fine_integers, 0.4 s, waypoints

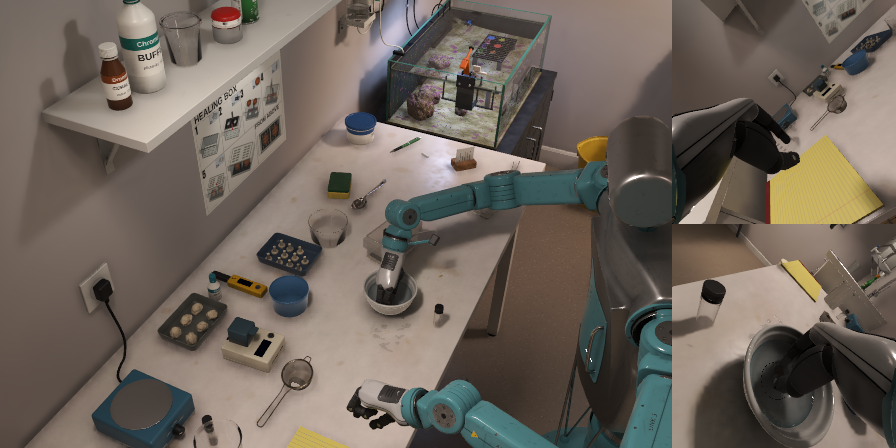R 589 -143 23, 0 0 -100, 31 95 0, 7, tips 15 31 124, 15 62 125, 7 43 74. L 600 324 196, 30 -11 -95, -89 33 -32, 9, tips 15 -30 124, 15 -64 125, 7 -44 74. Base. Camera 530 1102 1288, 12 -77 -63, -99 -14 -2
58940,-14297,2345,-4961,-30988,-44,662,1466,3113,12408,1528,6212,12540,653,4338,7402,59964,32406,19634,-16787,24009,-3933,904,1527,-2980,12424,1533,-6368,12538,656,-4401,7431,0,0,0

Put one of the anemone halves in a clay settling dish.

58947,-14249,1695,-4975,-31012,-35,678,1482,3107,12406,1496,6248,12540,650,4329,7402,59945,32405,19655,-16787,24008,-3937,882,1526,-2959,12427,1531,-6387,12535,654,-4393,7420,1,0,1
